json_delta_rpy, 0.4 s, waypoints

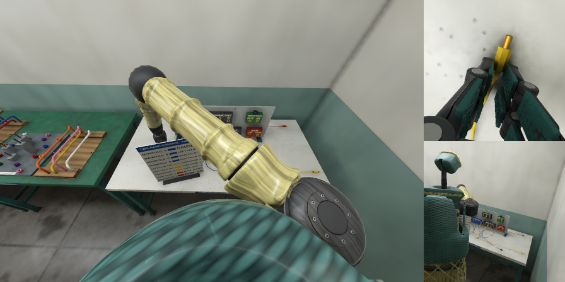R 875 -116 28, 7 -2 -100, -33 -94 0, 14. Base. Head -34 49. Camera 116 -44 873, 54 -36 -76, -56 -83 0

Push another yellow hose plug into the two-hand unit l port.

{"arm": {"position": {"x": -37.4, "y": -33.8, "z": 144.5}, "rotation": {"roll": -0.1, "pitch": -0.1, "yaw": -3.4}, "grip": 0.00}, "base": {"forward": -0.1, "left": 0.0, "turn_left": 0.0}, "head": {"pan": 0.1, "tilt": 0.0}}
